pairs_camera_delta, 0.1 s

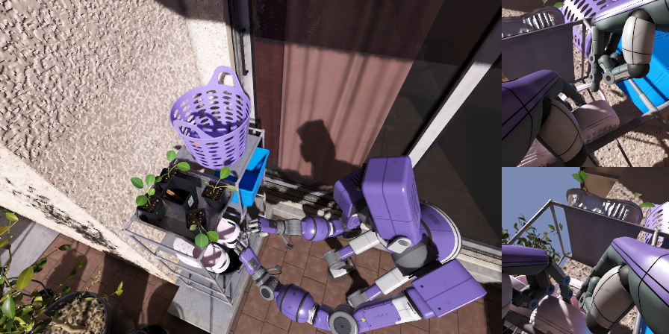R -24 282 1098, -93 29 22, -35 -53 -77, 0, tips 22 44 81, 18 46 124, 6 43 75, -10 40 66. L -55 333 1119, -58 -33 74, 30 77 57, 69, tips 16 24 118, 21 -84 126, 5 -34 76, -9 -33 67. Camera 1826, -5 -59 -80

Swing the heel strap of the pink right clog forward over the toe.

R: position x=-17 y=-1 z=+3 rotation rx=+0.5 ry=+1.1 rz=-0.8 thumb thumb_x=+0 thumb_y=+0 thumb_z=+0 index index_x=-1 index_y=+2 index_z=+1 middle middle_x=+0 middle_y=+0 middle_z=+1 ring ring_x=+0 ring_y=+0 ring_z=+1 | L: position x=-3 y=+1 z=+12 rotation rx=-2.6 ry=+1.8 rz=-1.1 grip=+1 thumb thumb_x=-1 thumb_y=+0 thumb_z=+0 index index_x=+0 index_y=+0 index_z=+0 middle middle_x=+0 middle_y=+0 middle_z=+1 ring ring_x=+0 ring_y=+0 ring_z=+0
